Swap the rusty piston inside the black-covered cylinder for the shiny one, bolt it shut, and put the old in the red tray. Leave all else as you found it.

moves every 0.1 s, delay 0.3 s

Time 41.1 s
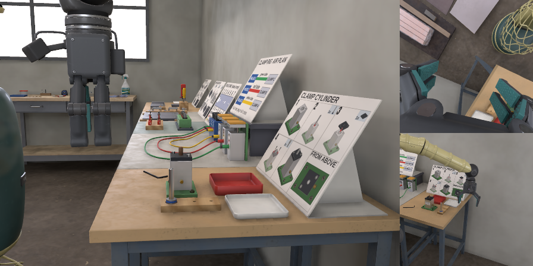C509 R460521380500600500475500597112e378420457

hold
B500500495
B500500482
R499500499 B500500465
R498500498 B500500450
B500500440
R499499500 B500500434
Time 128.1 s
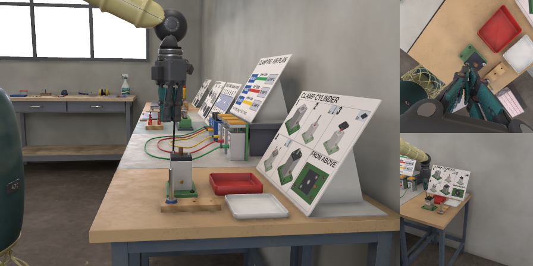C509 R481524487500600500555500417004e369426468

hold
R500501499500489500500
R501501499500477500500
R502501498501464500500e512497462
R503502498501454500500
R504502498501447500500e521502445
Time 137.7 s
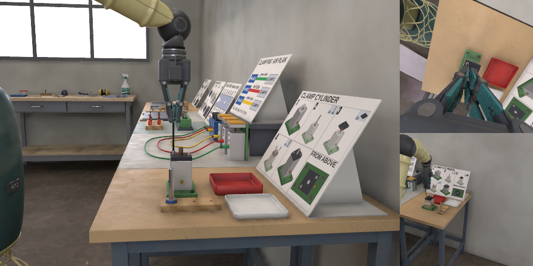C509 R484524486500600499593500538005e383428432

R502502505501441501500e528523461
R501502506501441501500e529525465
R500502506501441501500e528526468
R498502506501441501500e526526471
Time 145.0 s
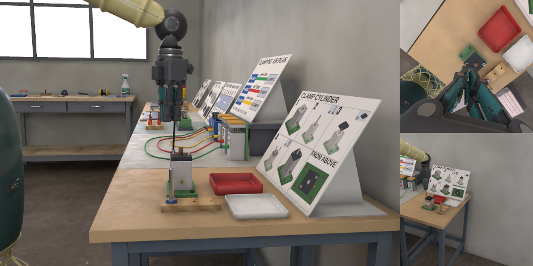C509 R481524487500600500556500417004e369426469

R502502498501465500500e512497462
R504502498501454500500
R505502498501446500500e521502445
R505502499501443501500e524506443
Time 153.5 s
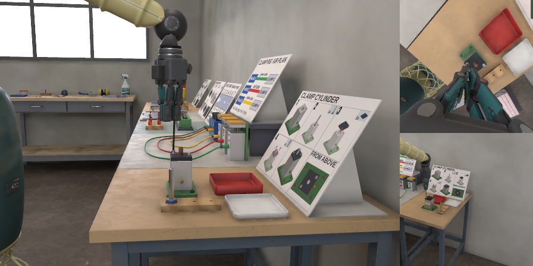C509 R481523486500600499573499432004e370425465

R505502500501443501500e525506442
R506502500501441501500e526509444
R505502501501441501500e527513447
R504502503501441501500e528516449
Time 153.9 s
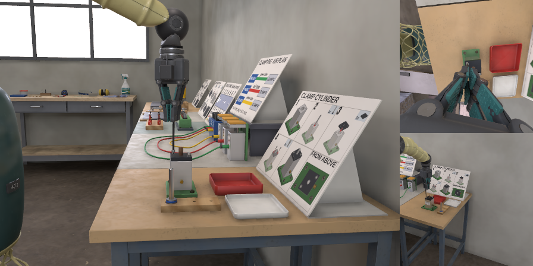C509 R483523486500600499600500506005e378426444

R504502504502441501500e528519453
R504502504502441501500e529521456
R502502505501441501500e529524460
R501502506501441501500e528525464
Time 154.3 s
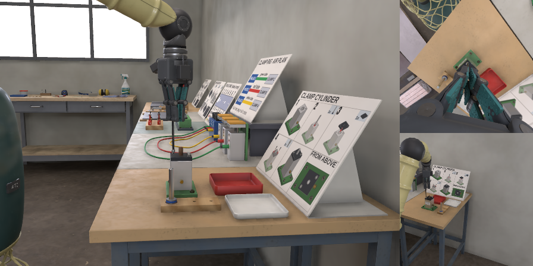C509 R485523487500600499567500574005e388432423

R500502506501441501500e527526468
R499502506501441501500e526526471
R498502505501441501500e525527474
R497502505501441501500e524527475
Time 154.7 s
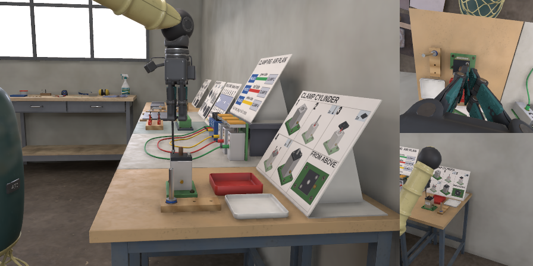C509 R485523489501600500475501597004e399442408

R496502504501441501500e522527477
R495502503501441500500e520527478
R494502502501441500500e519527479
R494501500501442501500e518527481
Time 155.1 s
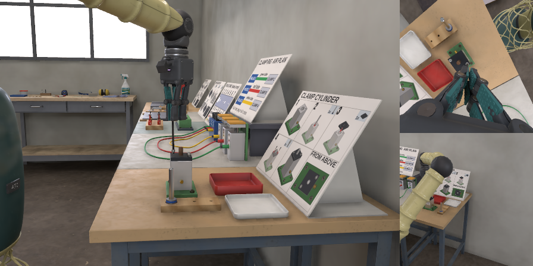C509 R484523491500600500415500552004e409453398

R495501499501443501500e517527482
R495501499501443501500e516527484
R496501498501444501500e515526485
R497501497501444501500e515526486
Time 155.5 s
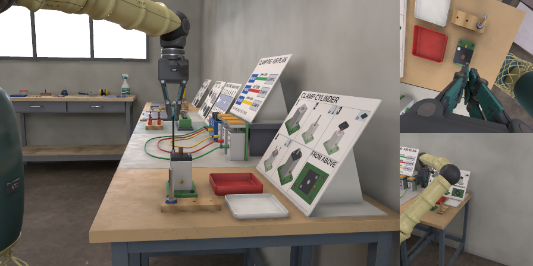C509 R482523491501600499405500469004e416463390

R497501496501444502500
R498502495501444502500e513526488
R499502495500446501500e513526490
R500502495500448501500e512524492
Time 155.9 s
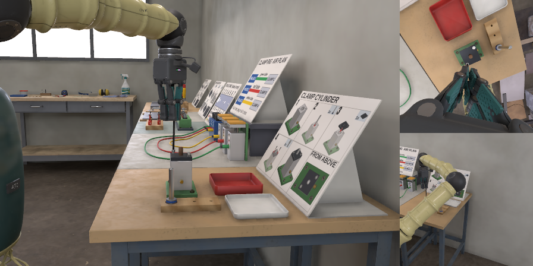C509 R480523489500600500470500405004e422474384

R501502495500451501500e511522493
R502502496500459501500e509518495
R501502498500471501500e507513498
R501500500500482500500
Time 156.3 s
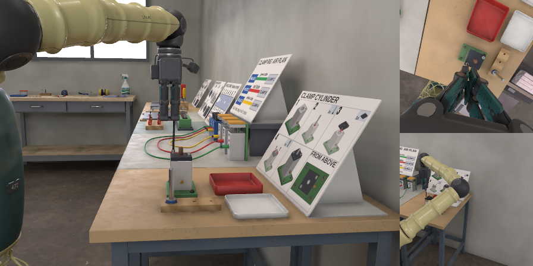C509 R480523487500600500544500410004e427484380

R500497500
R500493500
R499488501
R499490501
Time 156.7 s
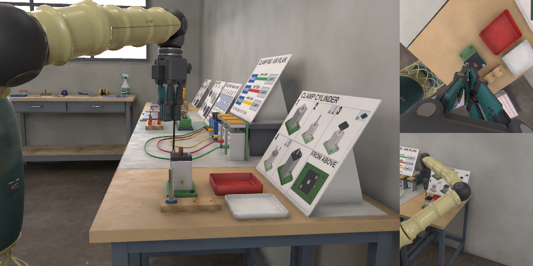C509 R481522486500600501563500422004e429487380

R500495501499500500500
hold
hold
hold
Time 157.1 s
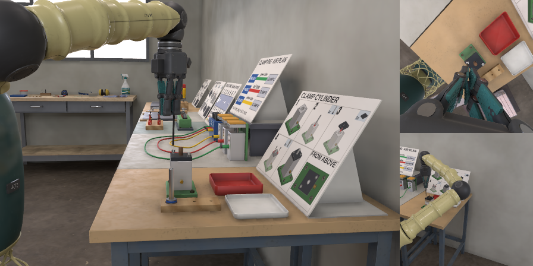C509 R481519486500600500563500422004e428485381

R504498494500503500500
R509497488500506500500
R515500479500510500500e496505489
R521506471500514500500e496508485
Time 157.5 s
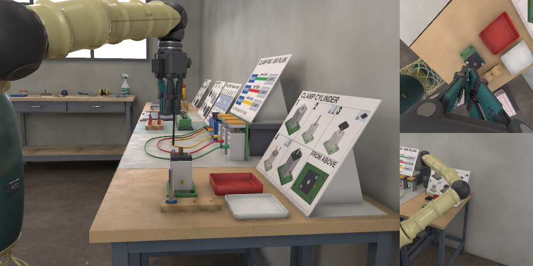C509 R481518485500600500561500421004e428485381

R525518466500516500500e496512482
R525527466500516500500e496514481
R525532467500516499500e496516482
R525533467500517499500e497516483
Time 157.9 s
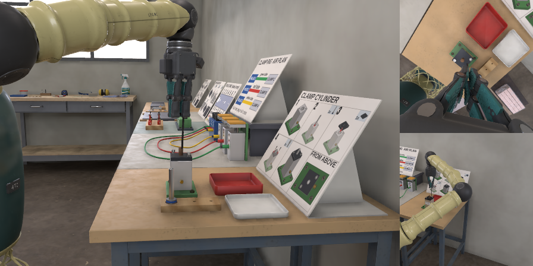C509 R491523472499600500542500409004e426488375

R524532468499516499500e498516485
R522529472499514500500
R516521479500510500500
R509513487500506499500
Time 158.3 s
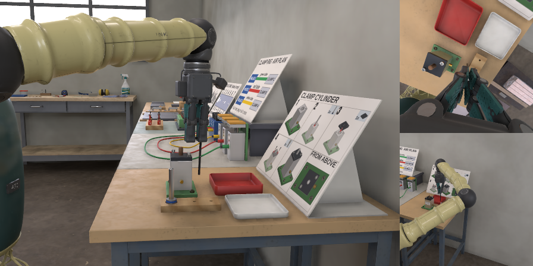C509 R501536459500600500522500402004e425495367

R504506494
hold
R500499500500501500500
hold
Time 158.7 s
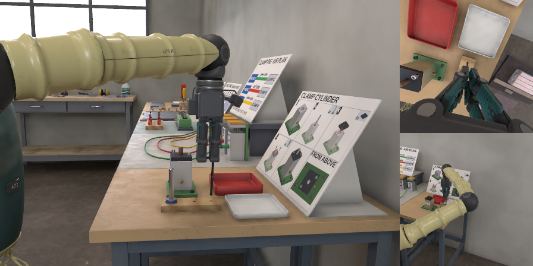C509 R506543452500600500511500401004e424498365

R500500500500500500500
R500500501
hold
hold
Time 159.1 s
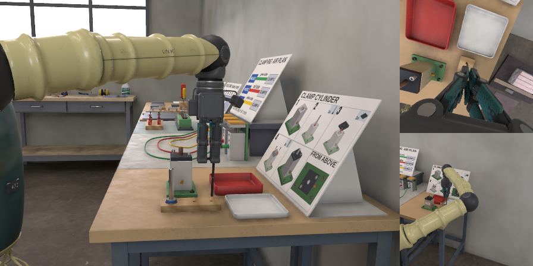C509 R506543452500600500511500401004e424498365

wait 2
R499501501
R499503501
R499507501
R499509501
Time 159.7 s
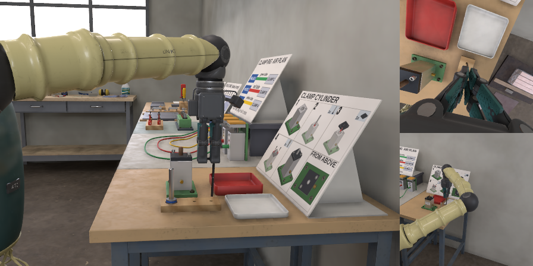C509 R505543452500600500511500401004e424498365

R499509500
R499508500
R500507501e502506499
R500505501
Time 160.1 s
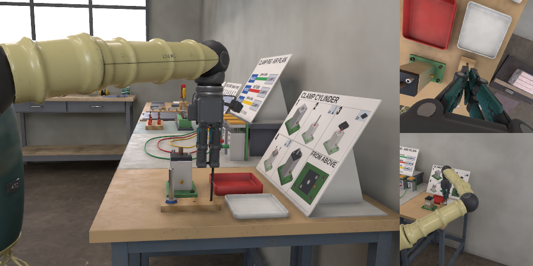C509 R505546452500600500511500401004e424499364

hold
hold
R500501500500500500534
hold
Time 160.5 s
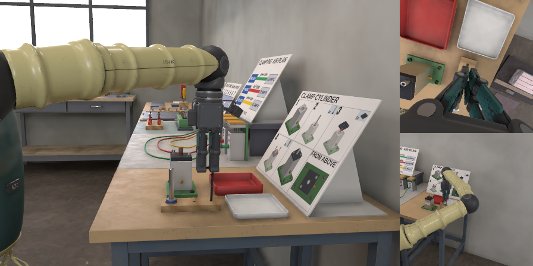C509 R505548453501600500511500401004e425501364

hold
hold
hold
hold
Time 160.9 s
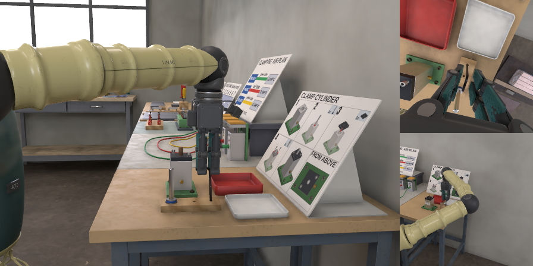C509 R505549452500600500511500401041e425501363

R500497500
R500493500
R498487504
R494482511
R488481521
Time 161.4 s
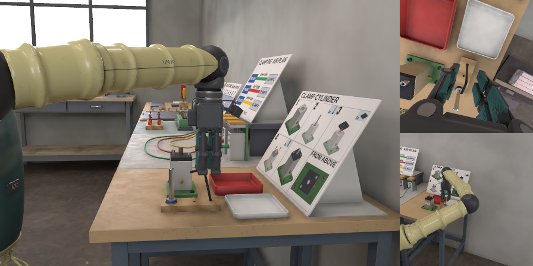C509 R505547452500600500511500401040e424500364

R482483532e505489514
R478487541500500500534e508490518
R475490545e508488520
R475494543e508488521
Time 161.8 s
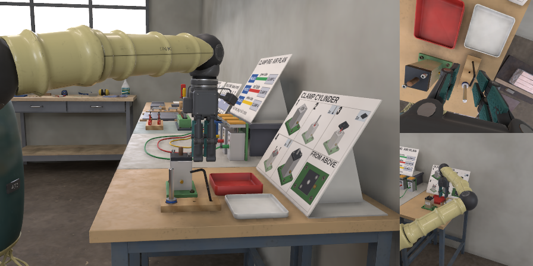C509 R500540461501600500511500401040e425496368

R478499538e507491518
R484505527e507496514
R491506515e505500507
R496505507
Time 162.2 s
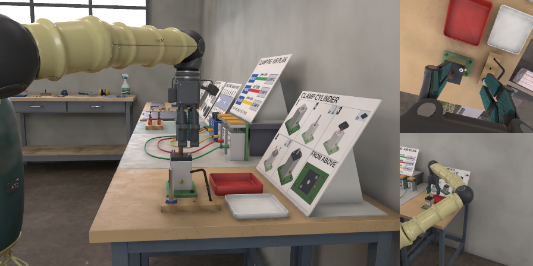C509 R490537479501600500511500401074e429491376

hold
hold
hold
hold
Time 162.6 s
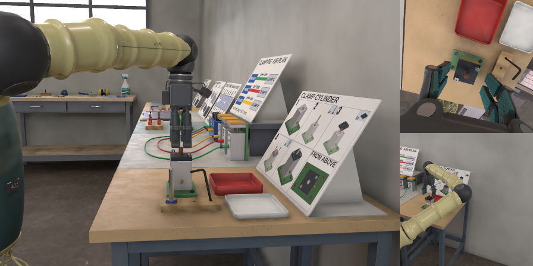C509 R488539484500600500511500401074e430490378

hold
R500503500500500500494
R500506500
R500511500
R500514500
R500514500
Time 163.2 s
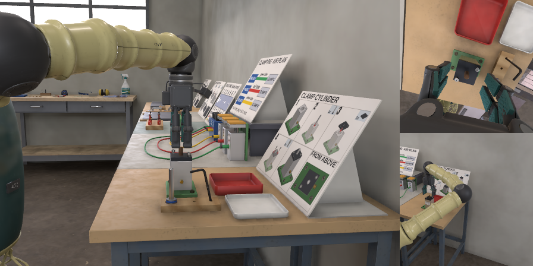C509 R488540484500600500511500401068e430491378

R500511500
R499507500
R499504500
R500502500
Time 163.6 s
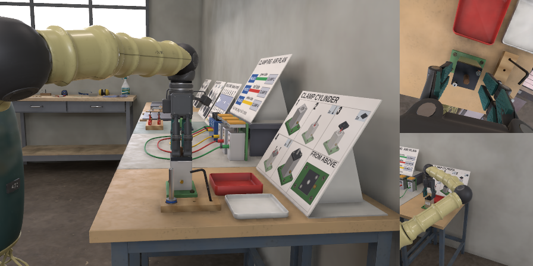C509 R488546483500600500511500401068e431493378

hold
R500500501500500500460
R500500501500500500460
R500500500500500500460
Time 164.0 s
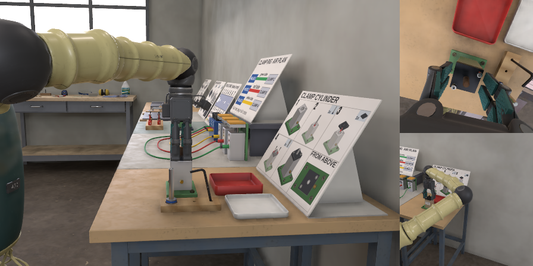C509 R488548483500600500511500401068e431493377

R500500500500500500460
R500500500500500500490
R500500500500500500490
R500500500500500500490
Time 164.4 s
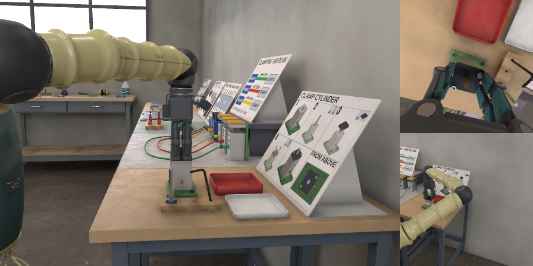C509 R488547483500600501511500401056e431493377

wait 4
R500499500e501504499
R500497500
R500495501
R499494501
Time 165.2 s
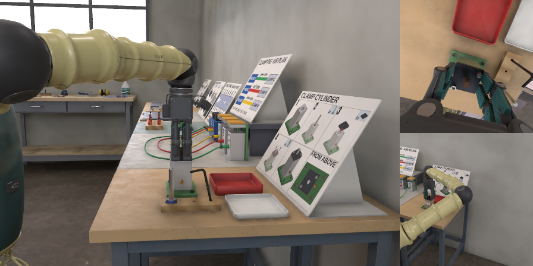C509 R488547483500600501511500401056e431494377

R499495501
R500496500
hold
hold
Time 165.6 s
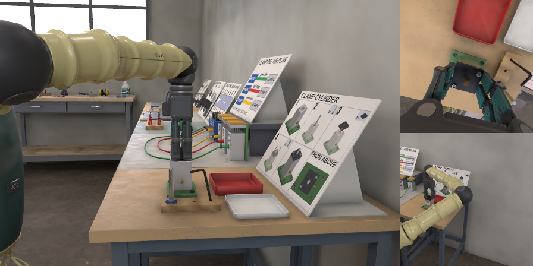C509 R488546483500600501511500401056e431493377

hold
R500496500
R500492501
R499488501
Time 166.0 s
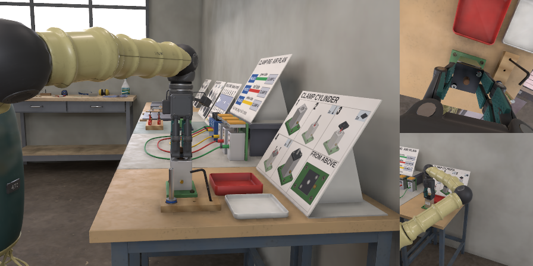C509 R488545483500600501511501401056e431493377

R499486500
R500484500
R501485500e499497501
R504489498
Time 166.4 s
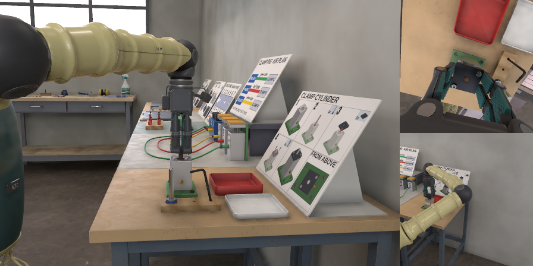C509 R488540483500600501511501401056e430491378

R509494494
R518497487
R528498480
R536501474e503510496
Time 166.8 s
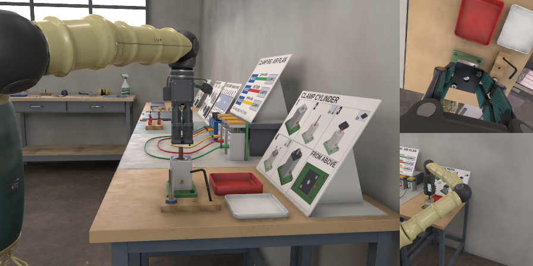C509 R490536482500600501511501401056e429490378

R541505471e506514497
R543508471e506513499
R542510472e506511501
R538516473e507513500
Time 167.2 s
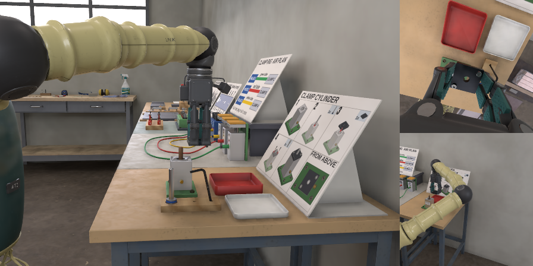C509 R504536471500600501511501401056e431494377

R535523475e508516500
R532532478
R528538481
R523538484
